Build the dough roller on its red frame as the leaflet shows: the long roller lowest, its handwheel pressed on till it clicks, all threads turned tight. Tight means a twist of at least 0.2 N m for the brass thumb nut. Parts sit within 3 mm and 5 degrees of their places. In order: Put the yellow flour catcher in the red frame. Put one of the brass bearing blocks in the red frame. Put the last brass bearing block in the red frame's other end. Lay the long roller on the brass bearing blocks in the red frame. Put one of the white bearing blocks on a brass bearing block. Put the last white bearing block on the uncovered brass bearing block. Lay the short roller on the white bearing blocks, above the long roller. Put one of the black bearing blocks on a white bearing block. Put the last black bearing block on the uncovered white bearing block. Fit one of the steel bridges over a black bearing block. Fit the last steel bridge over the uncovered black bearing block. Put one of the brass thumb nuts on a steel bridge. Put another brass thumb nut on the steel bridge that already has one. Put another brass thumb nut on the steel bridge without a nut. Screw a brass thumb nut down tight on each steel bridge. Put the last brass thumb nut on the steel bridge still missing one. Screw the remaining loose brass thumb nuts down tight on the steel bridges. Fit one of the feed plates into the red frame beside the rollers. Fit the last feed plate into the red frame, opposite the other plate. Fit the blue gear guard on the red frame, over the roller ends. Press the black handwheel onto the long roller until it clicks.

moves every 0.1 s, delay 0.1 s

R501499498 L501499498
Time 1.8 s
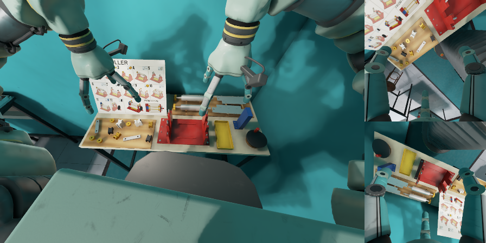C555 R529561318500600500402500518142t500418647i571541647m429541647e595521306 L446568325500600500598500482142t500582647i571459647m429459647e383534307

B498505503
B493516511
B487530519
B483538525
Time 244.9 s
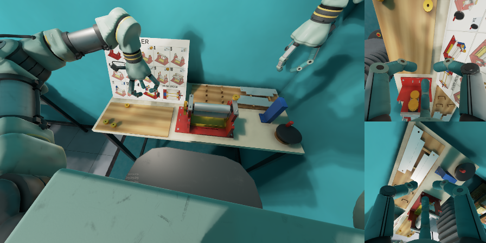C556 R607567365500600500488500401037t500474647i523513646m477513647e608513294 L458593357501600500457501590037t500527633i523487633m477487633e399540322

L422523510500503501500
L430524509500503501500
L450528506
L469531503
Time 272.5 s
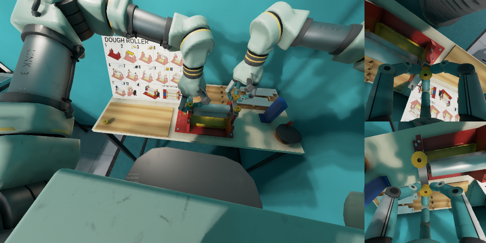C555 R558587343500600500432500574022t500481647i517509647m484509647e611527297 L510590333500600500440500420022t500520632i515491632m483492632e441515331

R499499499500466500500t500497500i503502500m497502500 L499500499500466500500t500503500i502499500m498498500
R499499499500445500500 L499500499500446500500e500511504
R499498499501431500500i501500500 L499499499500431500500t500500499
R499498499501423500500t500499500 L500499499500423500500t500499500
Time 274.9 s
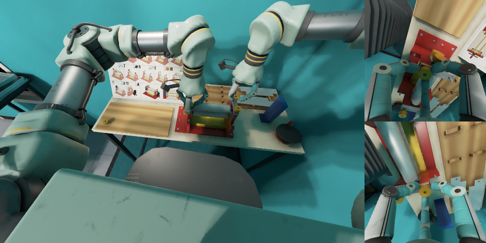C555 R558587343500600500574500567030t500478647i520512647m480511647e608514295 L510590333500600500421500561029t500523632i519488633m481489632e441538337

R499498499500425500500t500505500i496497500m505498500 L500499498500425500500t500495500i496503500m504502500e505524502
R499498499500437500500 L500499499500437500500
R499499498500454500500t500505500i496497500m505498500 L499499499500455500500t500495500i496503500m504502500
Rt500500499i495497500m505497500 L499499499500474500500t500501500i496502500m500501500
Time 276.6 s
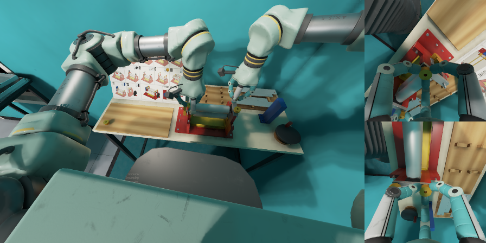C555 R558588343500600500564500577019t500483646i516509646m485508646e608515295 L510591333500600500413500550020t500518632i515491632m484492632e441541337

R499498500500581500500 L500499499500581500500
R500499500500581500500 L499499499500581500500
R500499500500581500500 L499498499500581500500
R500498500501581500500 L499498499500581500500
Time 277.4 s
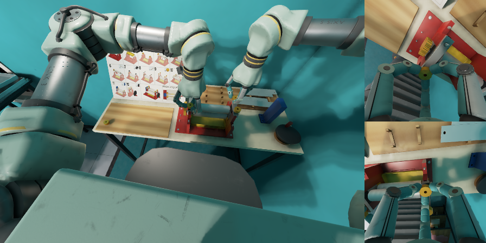C555 R558588343499600500566500425019t500483646i516509646m485509646e610520296 L510591332500600500563500578019t500518632i515491632m485492632e440529335

R501499499500581499500 L500499499500581500500e501490498
R501499499500581500500 L500498499500581500500
R501499499500581500500 L500499499500581500500
R500499499500581500500 L500498499500581500500
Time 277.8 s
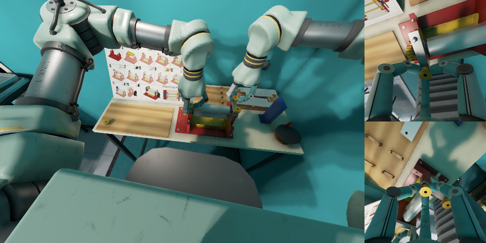C555 R558588343500600500485500401019t500483646i516509646m485509646e610522296 L510591332500600500600500502019t500518632i515491632m485492632e441525334

R500499498500581500500 L500499499500581500500
R500498498500581500500e500508502 L500499499500581500500
R500499498500581500500 L500499499500581500500
R500499498500581500500t500511495i482492490 L500498499500581500500
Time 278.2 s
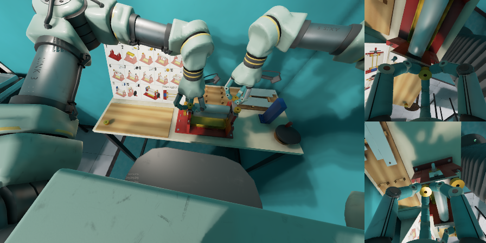C556 R558588343500600500415500447019t500483646i516509646m485509646e611525297 L510592332500600500566500425019t500518632i515491632m484492632e441521333

R500499498500581500500 L500498499500581500500
R500499498500579500500 L500498499500579500500
R499498498500569501500 L500499499500569500500
R499499498500555501500t500508496i487493493m513494493 L500499499500555500500t500495497i493505495m508503495
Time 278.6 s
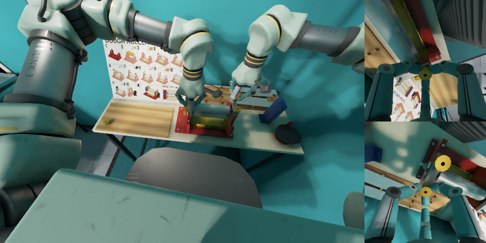C556 R558588343500600500405500530019t500483646i516509646m485509646e611528297 L510591332500600500486500401019t500518632i515491632m484492632e441517332

R499498498500537500500t500503499i495498498m505498498 L500498499500537500500t500498499i498502499m503501499
Rt500499500i501500500m499500500 Lt500501500i501500500m499500500
R499499499500498500500t500498500i502501500m498501500 L500499499500498500500t500502500i502499500m499499500
R499499499500478500500t500497500i502502500m498501500 L500499499500478500500t500503500i503498500m498498500
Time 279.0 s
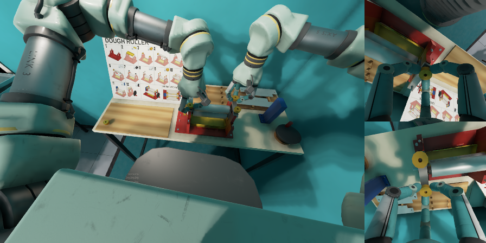C556 R558588343500600500431500572022t500482646i517510646m484510647e612530297 L510591332500600500440500420022t500519632i516491632m483492632e441516332

R499499499500455500500i502501500 L499499499500455500500
R499498499500437500500m499501500 L499499499500437500500
R499498499500426500500 L499499499500426500500i501499500m499499500
R499498499500421500500t500499500m499501500 L499499499500421500500m499499500
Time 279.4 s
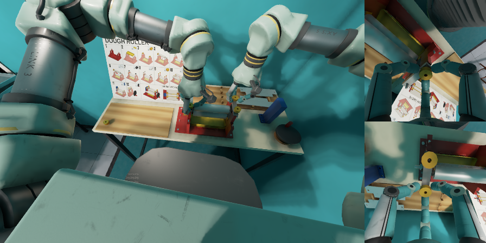C555 R558588343500600500410500544027t500479646i519511647m482510647e611529297 L510591333500600500472500404027t500522632i518489632m481490632e441517332

R500499499501419500500m499501500 L499499499500419500500t500501500i501500500
R500499499500419500500t500498500 L499499499500418500500i501500500
R500499499500419500500m499500500 L499499498500418500500
R499498499500419500500 L499499499500419500500e499514504
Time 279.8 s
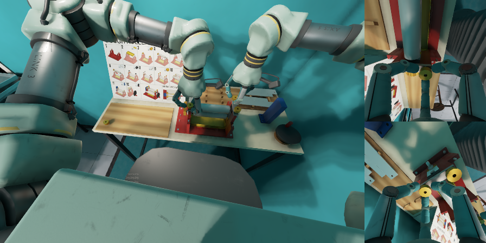C555 R558588343500600500408500461029t500478646i519511647m481511647e611525297 L510591333500600500554500416029t500523632i519489632m480489632e441520333

R499498499500418500500 L500499498500419500500
R499498499501418500500 L500499499501419500500
R499499499501418500500 L500499499501418500500
R500499499501419500500 L499499499501418500500
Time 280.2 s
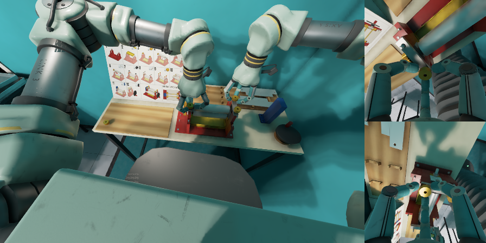C555 R558588343500600500471500404030t500477646i519511647m480511647e610522296 L510591332500600500599500487029t500523632i520489632m480489632e441524334

R500499499500419500500 L499499499500418500500
R500499498500419499500 L499499499500419500500e500518504
R499498499500418499500 L500499499500419500500
R499498499500418500500 L500499499500419500500
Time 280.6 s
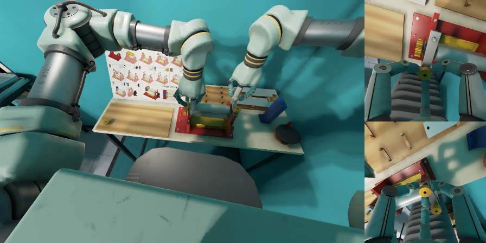C555 R558588343500600500554500416030t500477646i519511647m480511647e610520296 L510591333500600500573500568029t500523632i520489632m480489632e440528335

R499499499500418500500 L499499499500418500500
R500499499500419500500 L499499499500418500500
R499499499500419500500 L499499499501418500500
R499498499500419500500 L499499498501419500500
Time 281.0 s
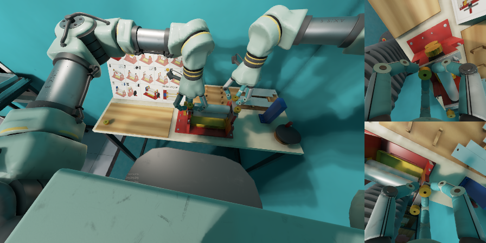C555 R558588343500600500599500488030t500477646i519511647m480511647e609518295 L510591333500600500495500600029t500523632i520489632m480489632e440533336

R499498499500418500500 L500499498501419500500e502524503
R500498499500418500500 L500499498500419500500
R500499498500418500500 L500499499500419500500
R500499499500421500500t500503500i496498500m504498499 L500499499500421500500t500496500i497502500m504502500
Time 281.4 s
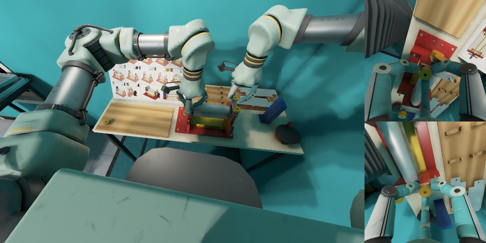C555 R558588343500600500573500568030t500477646i519511647m480511647e608516295 L510592332500600500420500560029t500523632i520489632m480489632e441540337

R499499499500431500500t500504500m505497499 L500499499500431500500t500495500i496502500
R499498499500445500500t500504500i496498500m505497500 L500499499500444500500i496502500m504502500
R499499499500464500500t500504500m504498500 L499499499500464500500t500501500i496502500m504502500
Rt500502499i496497498m504499498 Lt500501500i499500500m501501500
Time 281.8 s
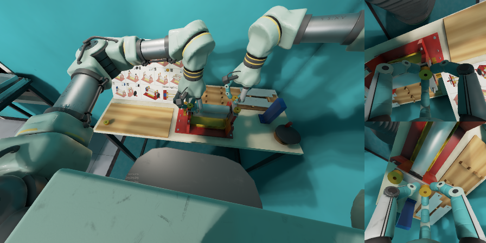C555 R558588343500600500504500600023t500480646i516510647m483509647e608515295 L510592333500600500401500487023t500520633i517490632m483490633e442546337

Rt500506497i490493494m511496494 Lt500497498i496502497m504503497
Rt500511495i484490491m516493491 Lt500493496i492504494m508505494
Rt500509496i486491493m514494493 Lt500491495i490506493m510507492
Rt500507497i489493495m512497495
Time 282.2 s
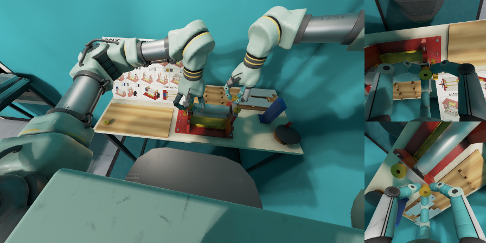C556 R558589343500600500487500599020t500482646i515509646m484507646e608515295 L510592332500600500404499471021t500520632i515491632m485491632e442548337

R499498498501507500500 L499498498501507499500t500493496
R499498498500518500500 L499498499501518499500t500496498i494503496m506504496
R499498498500536500500i489493494 L499498499500536500500
R499498499500554500500 L499498499500554500500
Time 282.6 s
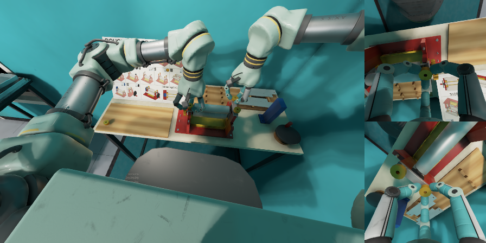C556 R558589343500600500493500600020t500482646i515509647m484508646e608515295 L510592332500600500403500476020t500519632i515491632m485492632e442547337

R499498499500569500500 L499498499500569500500i495505497
R499498499500577500500 L499498499500577500500
R499498499500580500500t500508497i486493493m512494494 L499498499500580500500t500495497i494505496m508504495
R499499499500581500500t500509496i485492492m514493493e499504502 L499498499500581500500t500494497i492506495m509505495
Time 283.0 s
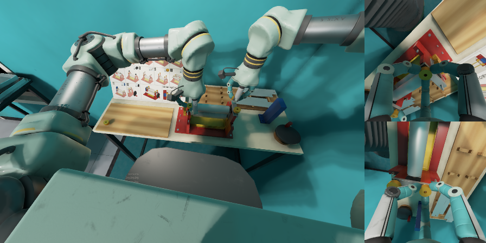C555 R558589343500600500554500584020t500482646i516509647m485509646e608516295 L510592332500600500408500539020t500519632i515491632m484492632e441542337

R499499499500581500500t500511495i483491491m515493492 L499498499500581500500i491507494m510505494
R499499499500581500500 L499498499500581500500
R499498500500581500500i483492491 L499498500500581500500t500494496
R499498500500581500500 L499498500500581500500
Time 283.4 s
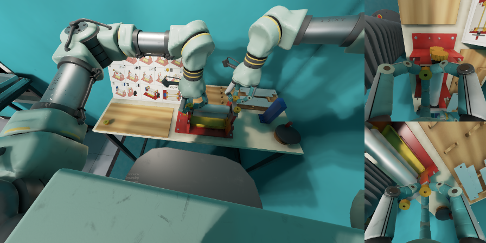C555 R558588343500600500599500514020t500482646i516508646m485508646e609517295 L510592332500600500470500596020t500519632i515491632m485492632e440535336

R499498500500581500500 L499498500500581500500
R500499500500581500500 L500498500500581500500
R500499500500581500500 L500498500500581500500
R500499500500582500500 L500498500500581500500
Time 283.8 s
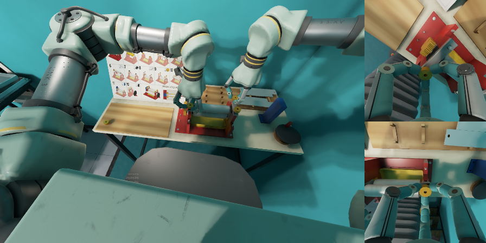C555 R558588343500600500575500433019t500482646i516509646m485508646e609519296 L510592332500600500554500584020t500519632i515491632m485492632e440529335

R500498499500582500500 L500498500500582500500
R500498499500582500500 L500498500500582500500e501491498
R500499499500581500500 L500498500500582500500
R500499499500581500500 L500498499500581500500
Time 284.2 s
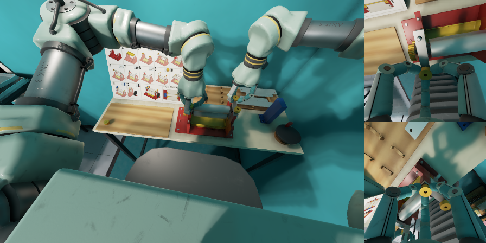C555 R558588343500600500497500400019t500482646i515509646m485508646e610521296 L510592333500600500599500513020t500519632i515491632m484492632e441524334

R500499499500581500500 L500498499500581500500
R500498498500581500500 L501498499500581500500
R500499498500581500500 L501498499500581500500
R500498498500581500500 L501498499500581500500
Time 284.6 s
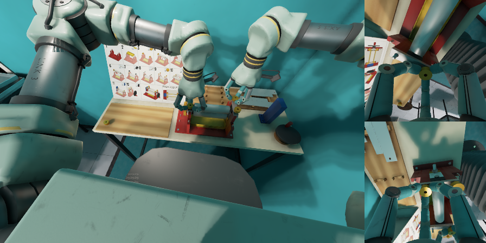C556 R558589343500600500422500438019t500482646i516509646m485508646e611524296 L510592333500600500574500433020t500519632i515491632m484492632e441521333

R500499498500581500500 L501498498500582500500
R500499498500581501500t500510495m516494491 L500498498500582500500i493507494
R500499498500575501500 L500498498500575500500
R500499498500563500500 L500498498500563501500
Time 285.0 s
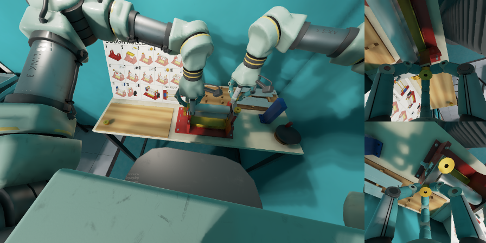C556 R558589343500600500402500520019t500482646i516509646m485508646e611528297 L510592332500600500496500400020t500519632i514491632m484492632e441518332

R499498498500546500500t500505498i491496496m508497497 L500498498500546501500t500497498i496504497m505503497
R499498498500529500500t500499500i499500500m500499500 L500498498500529500500t500499500i499500500m500501500
R499498498500509500500t500498500i501501500m498500500 L499498498500509500500t500501500i501499500m499499500
R499499499500489500500t500497500i502501500m498501500 L499499498500489500500t500503500i502499500m498498500
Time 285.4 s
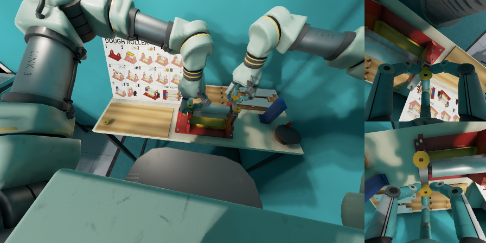C556 R558588343500600500429500571021t500482646i516509647m484509646e612531297 L510592332500600500441500419021t500519632i515491632m483492633e442516331

R499499499500466500500 L499499499500466500500t500503499i503499499m498498499
R499499499500445500500t500499500 L499499499500445500500
R499499499500431500500m500500499 L499499499500431500500
R499499499501423500500 L499499499500423500500t500500501i502499501
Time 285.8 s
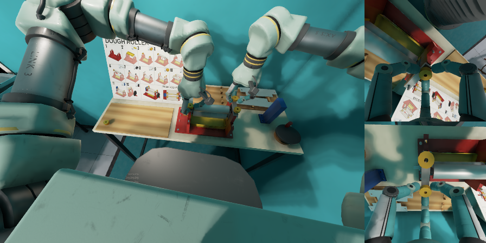C555 R558589343500600500415500552026t500479646i518510647m482510647e612530297 L510592332500600500462500408027t500523631i517490632m481490632e442517332

R500498499501420500500i502501500m499501500 L500499499500420500500m499499500
R500498499501419500500 L499499499500419500500t500500501
R500498499500419499500 L500499499500418500500
R499499499500419499500t500499500 L499499499501419500500i501500500
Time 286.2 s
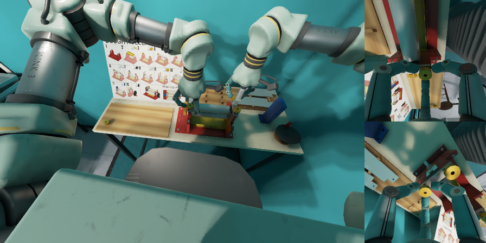C555 R558589343500600500404500472027t500479646i519511647m482511646e611526297 L510592332500600500543500410029t500523632i519489632m480489632e441519333

R499499499500418499500t500499501m499501501 L499499499501418500500
R499499499500418500500t500499501 L499499499501419500500
R500498499500418500500 L499499499500418500500e498516504
R500498499500419500500t500499500 L500499499500419500500
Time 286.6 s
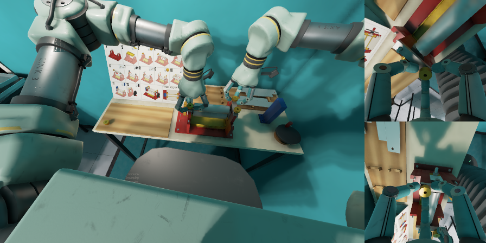C555 R558589343500600500460500408029t500478647i520511647m481511647e610523296 L510592333500600500597500475030t500523633i520489632m480489632e441523334

R500498499500419500500 L500499499500419500500
R499498499500419500500 L500499499501419500500
R499499499500418500500 L499499499501418500500
R499499499501418500500 L499499499501418500500
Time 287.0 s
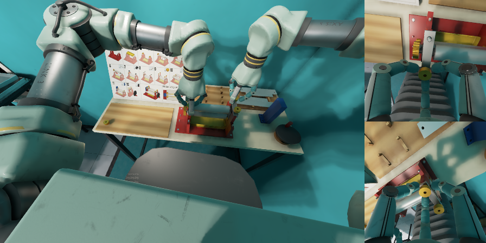C555 R558588343500600500545500410030t500477647i520511647m481512647e610520296 L510592333500600500581500558030t500523633i520489632m480489632e440527335

R499499499500418500500 L499499498500418500500e500521504
R499499498500419500500 L499499499500419500500
R499499499500419500500 L500499499500419500500
R500498499500419500500 L500499499501419500500
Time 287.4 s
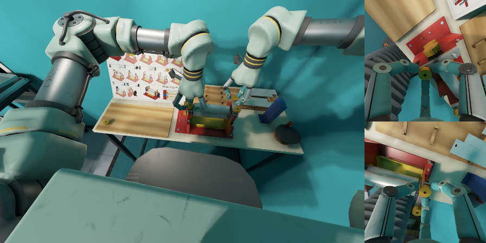C555 R558589343500600500597500477030t500477647i520511647m481512647e609518296 L510592332500600500507500600030t500523633i520489632m480489632e440533336

R500498499500418500500 L500499499501419500500
R500498499500418500500 L500499498500418500500
R499499498500418500500 L500499499500418499500
R499499499500419500500 L499499499500418499500
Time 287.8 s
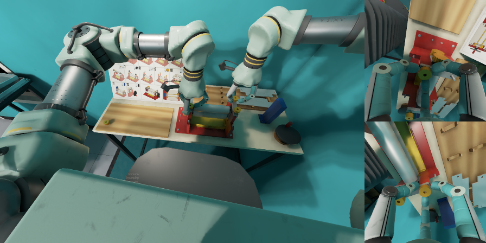C555 R558589343500600500580500560030t500477647i520511647m481512647e608516295 L510592333500600500429500570030t500523633i520489632m480489632e441539337

R499499499500425500500t500505500i495497500m505497500 L499499499500425500500t500495500i496502500m504502500
R500498499500437500500 L499499498500437500500
R500498499500454500500t500505500i495497500m505497500 L500499498500455500500t500495500i496502500m504502500
Rt500500499i495497500m501499500 L500499499500474500500t500501500i496502500m504502500
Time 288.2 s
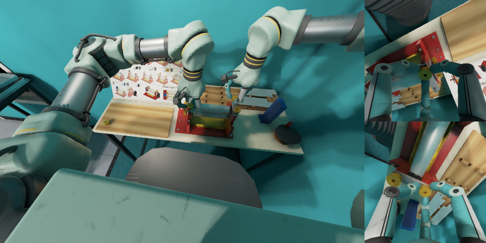C555 R558589343500600500511500599024t500480647i517510647m483510647e608515295 L510592333500600500400500495024t500519633i517490633m482490632e441545337

R499499499t500505498i493496496m508497496 Lt500500499i498501499m502501499
R499499499500496500500t500510496i488492493m514494493 Lt500496497i495503496m505503496
Rt500510496m514494493 Lt500492495i491505493m509505493
Ri489492493 Lt500494497i493503496m506504496
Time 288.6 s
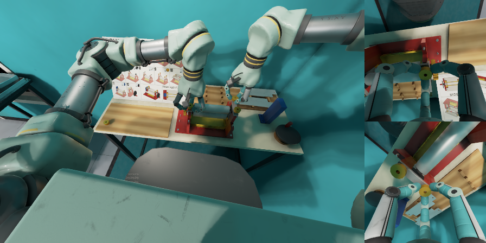C556 R558589343500600500488500599020t500482646i515509647m484508647e608515295 L510592333500600500404500472021t500520632i516491632m484491632e442547337

hold
R499499498501502500500m514495493 L500498498501502500500
R499498498501512500500 L500498498501512500500
R499498498500526500500 L499498498500526500500i494503496
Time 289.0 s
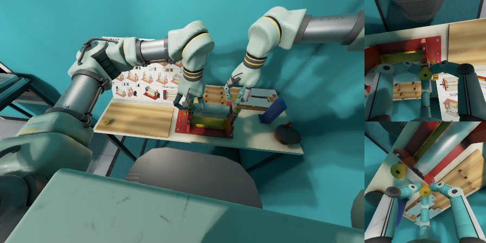C556 R558589343500600500488500599020t500482646i515509647m484508647e608515295 L510592332500600500404500473020t500519632i515491632m484491631e442547337

R499498499500546500500t500509496i487490493m515494493 L499498499500546500500
R499498499500563500500t500511495i485490491m516493491 L499498499500562500500i494505496m507504496
R499498499500574500500t500512495i482490490m517491491e498502502 L499498499500574500500t500494497
R499498499500579500500 L499498499500579500500t500494496i493505495m508504495
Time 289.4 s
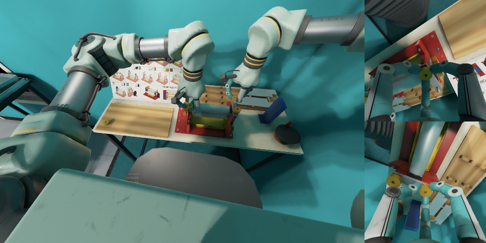C556 R558589343500600500535500594020t500482646i516508647m486509646e608515295 L510592332500600500402500521020t500519632i515491632m484492632e441543337

R499498499500580500500 L499498499500581500500t500493496i492506495m509504495
R499498500501581500500m516492491 L499498499500581500500i492506494m509504494e499483498
R499499500501581500500 L499498499500581500500
R499499500501581500500 L499498499500581500500
